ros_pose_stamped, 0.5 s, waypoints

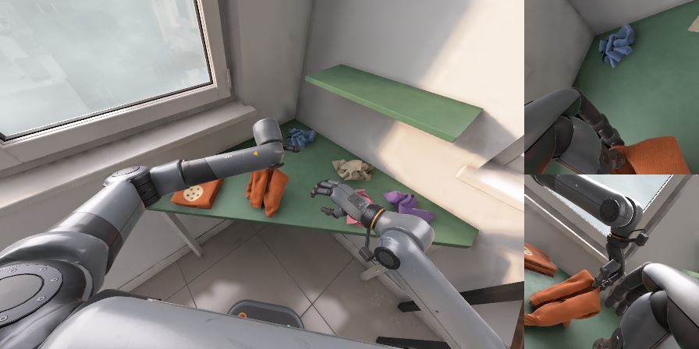R 448 -124 942, 40 41 -82, 59 58 57, 39, tips 17 19 124, 26 75 125, 6 75 125, -15 75 121. L 609 42 912, -13 0 -99, -99 1 13, 0, tips 15 -34 124, 24 -50 125, 6 -51 125, -13 -48 121. Base. Head 9 49. Camera 127 12 1410, 65 10 -75, 15 -99 0
right_pose: {position: {x: 0.4479, y: -0.1241, z: 0.9425}, orientation: {x: 0.368, y: 0.881, z: 0.277, w: 0.110}}
right_gripper: {position: 0.0395}
right_thumb: {thumb_x: 0.0166, thumb_y: 0.0188, thumb_z: 0.1236}
right_index: {index_x: 0.0261, index_y: 0.0749, index_z: 0.1248}
right_middle: {middle_x: 0.0056, middle_y: 0.0747, middle_z: 0.1246}
right_ring: {ring_x: -0.0151, ring_y: 0.0752, ring_z: 0.1212}
left_pose: {position: {x: 0.6094, y: 0.0415, z: 0.9116}, orientation: {x: 0.702, y: -0.709, z: -0.048, w: 0.046}}
left_gripper: {position: 0.0000}
left_thumb: {thumb_x: 0.0155, thumb_y: -0.0345, thumb_z: 0.1239}
left_index: {index_x: 0.0237, index_y: -0.0501, index_z: 0.1248}
left_middle: {middle_x: 0.0056, middle_y: -0.0509, middle_z: 0.1253}
left_ring: {ring_x: -0.0126, ring_y: -0.0475, ring_z: 0.1210}
base: {forward: 0.0000, left: 0.0000, turn_left: 0.000}
head: {pan: 0.151, tilt: 0.852}

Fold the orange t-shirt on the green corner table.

right_pose: {position: {x: 0.4478, y: -0.1240, z: 0.9425}, orientation: {x: 0.368, y: 0.881, z: 0.276, w: 0.109}}
right_gripper: {position: 0.0394}
right_thumb: {thumb_x: 0.0168, thumb_y: 0.0182, thumb_z: 0.1239}
right_index: {index_x: 0.0259, index_y: 0.0755, index_z: 0.1245}
right_middle: {middle_x: 0.0056, middle_y: 0.0746, middle_z: 0.1246}
right_ring: {ring_x: -0.0150, ring_y: 0.0748, ring_z: 0.1213}
left_pose: {position: {x: 0.6528, y: 0.0411, z: 0.8766}, orientation: {x: 0.704, y: -0.706, z: -0.056, w: 0.054}}
left_thumb: {thumb_x: 0.0207, thumb_y: -0.0658, thumb_z: 0.1102}
left_index: {index_x: 0.0217, index_y: -0.0312, index_z: 0.1158}
left_middle: {middle_x: 0.0056, middle_y: -0.0399, middle_z: 0.1193}
left_ring: {ring_x: -0.0121, ring_y: -0.0475, ring_z: 0.1210}
base: {forward: -0.0003, left: 0.0000, turn_left: 0.000}
